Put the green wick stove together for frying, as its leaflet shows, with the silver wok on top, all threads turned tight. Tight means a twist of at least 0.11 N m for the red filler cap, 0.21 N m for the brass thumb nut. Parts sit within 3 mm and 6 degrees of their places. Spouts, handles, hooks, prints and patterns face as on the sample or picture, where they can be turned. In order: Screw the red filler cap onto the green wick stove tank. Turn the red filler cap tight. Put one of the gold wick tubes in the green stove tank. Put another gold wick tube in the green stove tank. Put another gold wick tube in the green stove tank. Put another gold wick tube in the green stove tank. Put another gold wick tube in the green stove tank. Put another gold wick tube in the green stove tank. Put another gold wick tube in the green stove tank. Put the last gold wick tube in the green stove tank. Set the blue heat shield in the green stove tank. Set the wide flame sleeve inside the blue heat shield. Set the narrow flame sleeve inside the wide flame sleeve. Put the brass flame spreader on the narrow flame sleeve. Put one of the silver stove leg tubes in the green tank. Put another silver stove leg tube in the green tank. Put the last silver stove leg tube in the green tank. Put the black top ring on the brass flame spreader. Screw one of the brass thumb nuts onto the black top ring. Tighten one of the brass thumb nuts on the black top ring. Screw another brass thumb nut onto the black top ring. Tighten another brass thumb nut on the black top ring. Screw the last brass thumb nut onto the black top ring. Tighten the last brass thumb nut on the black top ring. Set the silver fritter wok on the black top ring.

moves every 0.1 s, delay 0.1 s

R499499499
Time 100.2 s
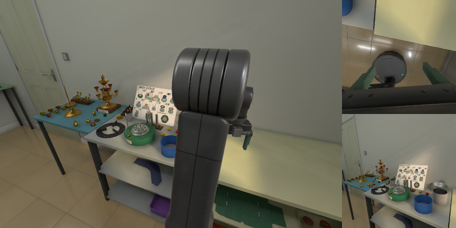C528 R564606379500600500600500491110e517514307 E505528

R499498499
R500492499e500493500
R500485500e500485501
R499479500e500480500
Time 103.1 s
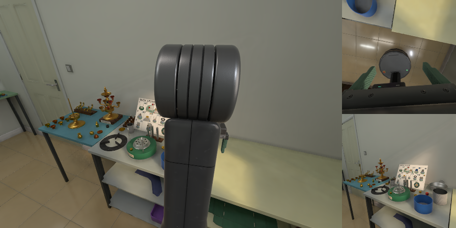C528 R539610379500600500600500491110e509512301 E505528

R456506499
R465505499
R476504499
R485502499
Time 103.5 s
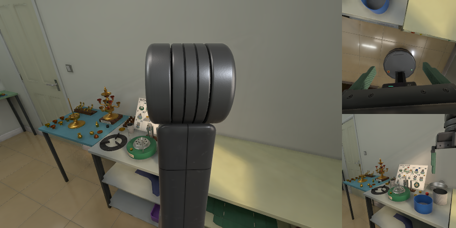C528 R520613379501600500600499491110e506512298 E505528

R492501500
hold
hold
hold
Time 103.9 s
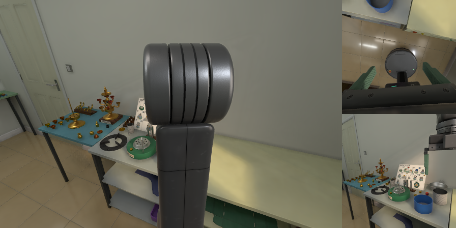C528 R515614378500600500600500491110e505512298 E505528

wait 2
B503503499
B507509496
B512516493
B517522491
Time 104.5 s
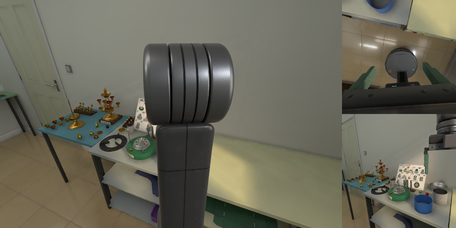C527 R515614379500600500600500491110e505512298 E505528

B522528489
B526534486
B530539484
B533543482
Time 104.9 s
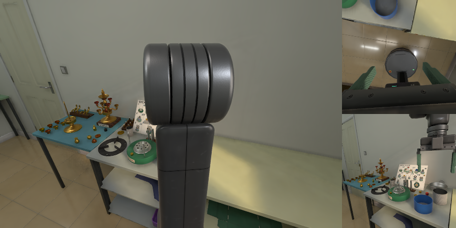C527 R515614379500600500600500491110e505512298 E505528

B536546481
B539549479
B541552478
B543554478
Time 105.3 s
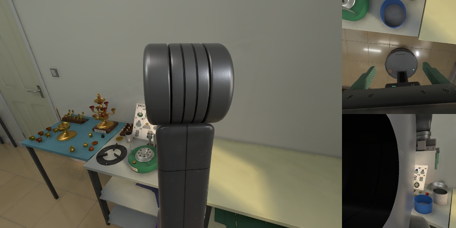C527 R515614379500600500600500491110e505512298 E505528

B544555477
B544555477
B543554477
B542553478
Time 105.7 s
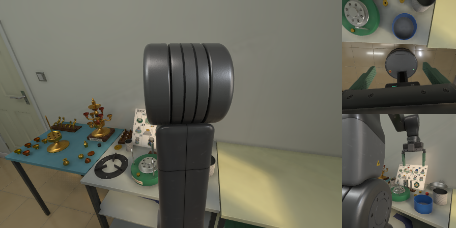C528 R515614379500600500600500491110e506512298 E505528

R501499499 B541551478
B539549480
B536546481
B532542483
